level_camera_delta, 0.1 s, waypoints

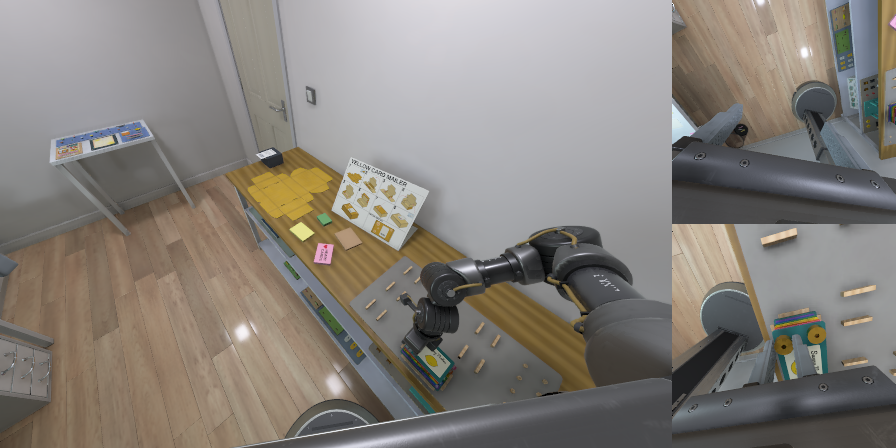R 231 722 208, 0 100 0, 76 0 65, 24. L -501 250 158, 0 100 0, 99 0 12, 110. Base. Head -7 46. Camera 820, 0 72 70, 100 0 0

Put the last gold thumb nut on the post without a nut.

R500504500500500500497 L499500499 B500500500 E502500
